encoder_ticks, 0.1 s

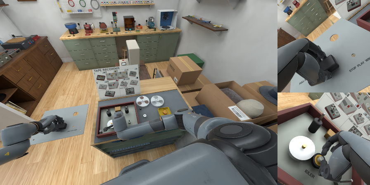R joints 32 27 -80 97 -2 -74 93, 469 16 55, 0 0 -100, 100 -5 0, 4, tips 17 31 108, 25 57 109, 6 45 63, -14 43 56. L joints 57 93 -104 109 14 -14 85, 516 384 154, -1 0 -100, -99 14 1, 29, tips 17 -24 123, 26 -69 125, 6 -69 124, -15 -69 121. Torso joints 830. Base. Head -19 49. Camera 125 -25 753, 62 -22 -75, -33 -94 0
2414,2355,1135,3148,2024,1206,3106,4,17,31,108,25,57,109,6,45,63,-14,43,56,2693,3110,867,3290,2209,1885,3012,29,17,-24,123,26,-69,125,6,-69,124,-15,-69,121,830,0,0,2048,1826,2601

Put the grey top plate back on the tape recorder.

2410,2387,1153,3211,2032,1176,3089,13,17,23,108,26,67,109,6,44,68,-14,42,61,2688,3115,874,3295,2199,1883,3019,14,24,-73,98,22,-37,112,6,-51,117,-17,-62,119,831,0,0,2048,1827,2602
